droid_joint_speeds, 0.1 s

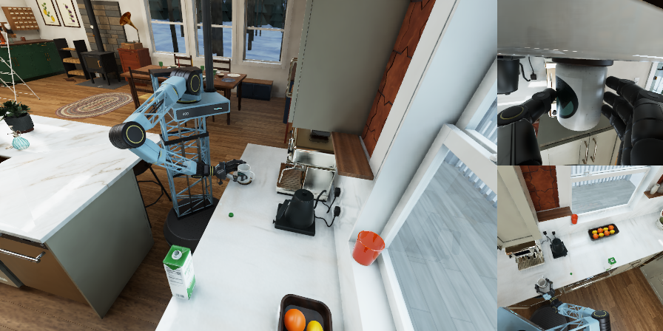R joints 54 100 22 124 82 50 53, 428 187 70, 43 90 -7, -90 43 0, 85, tips 0 -56 176, 30 53 178, 0 53 178, -30 53 178. Torso joints 822. Camera 1398 -421 897, -69 46 -56, 53 85 4

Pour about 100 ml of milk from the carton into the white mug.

[0.00, 0.00, 0.00, 0.00, 0.00, 0.00, 0.00, 0.31, 0.000, -0.020, 0.001, 0.000, 0.024, 0.001, 0.000, 0.031, 0.001, 0.000, 0.031, 0.001, 0.000]
